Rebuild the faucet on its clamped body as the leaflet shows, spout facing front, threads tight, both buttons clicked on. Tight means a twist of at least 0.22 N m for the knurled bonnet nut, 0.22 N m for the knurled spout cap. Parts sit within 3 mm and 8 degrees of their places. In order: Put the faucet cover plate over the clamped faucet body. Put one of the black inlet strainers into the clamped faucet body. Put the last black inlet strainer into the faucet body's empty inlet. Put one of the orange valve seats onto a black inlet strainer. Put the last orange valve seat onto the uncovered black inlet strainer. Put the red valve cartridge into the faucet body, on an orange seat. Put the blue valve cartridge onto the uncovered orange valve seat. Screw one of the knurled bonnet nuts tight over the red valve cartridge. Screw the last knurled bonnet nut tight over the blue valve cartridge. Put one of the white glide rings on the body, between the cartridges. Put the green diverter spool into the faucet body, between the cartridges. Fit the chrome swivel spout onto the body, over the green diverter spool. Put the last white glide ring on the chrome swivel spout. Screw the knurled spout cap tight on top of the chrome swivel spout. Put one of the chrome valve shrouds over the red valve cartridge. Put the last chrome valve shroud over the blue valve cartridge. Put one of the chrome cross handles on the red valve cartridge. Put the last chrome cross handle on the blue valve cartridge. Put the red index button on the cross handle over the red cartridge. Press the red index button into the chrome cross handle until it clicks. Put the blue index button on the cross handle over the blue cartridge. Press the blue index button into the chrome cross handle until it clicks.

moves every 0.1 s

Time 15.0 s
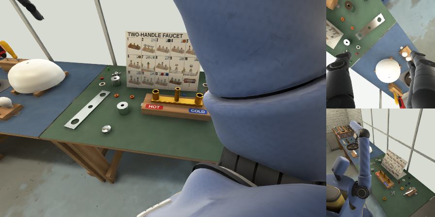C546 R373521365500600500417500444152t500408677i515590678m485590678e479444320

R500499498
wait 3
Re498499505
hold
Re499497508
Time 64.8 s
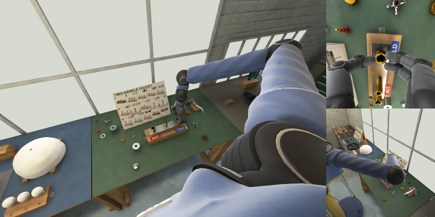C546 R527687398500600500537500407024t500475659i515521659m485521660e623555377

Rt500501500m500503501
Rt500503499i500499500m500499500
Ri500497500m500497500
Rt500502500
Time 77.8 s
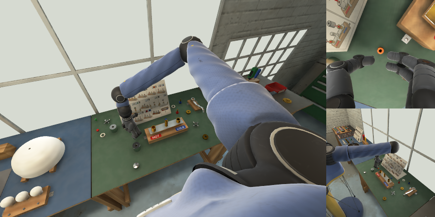C546 R443699374501600500579499439028t500474659i515524660m485525660e533559401

hold
hold
hold
hold
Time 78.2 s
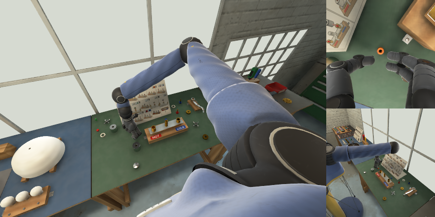C546 R443699374500600500579500439028t500474659i515524660m485525660e533560401

R502508503
R504516507
R503517506e503509500
R502513502
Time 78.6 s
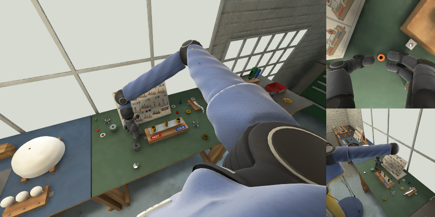C546 R444706376500600500579500439028t500474659i515524660m485525660e533563401

R501507499
hold
hold
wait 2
Rt500507500i500495500m500495500
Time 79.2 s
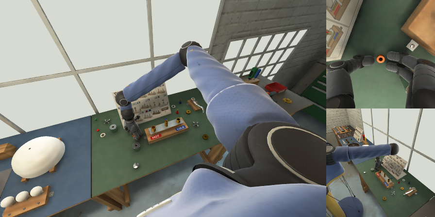C546 R444707376500600500579500439028t500474659i515524660m485525660e533564401

hold
Ri500495500m500495500
Rt500503500i500495500m500495500
Rt500502500i500495500m500495500
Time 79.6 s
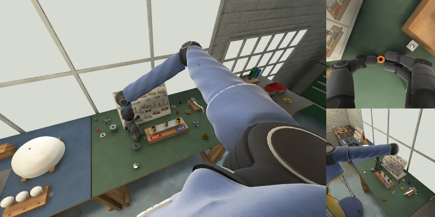C546 R444707376500600500579500439015t500481659i515519660m485519660e533564401

Rt500503500i500495500m500495500
Rt500504500i500495500m500495500
Ri500495500m500495500
Rt500501500i500495500m500495500
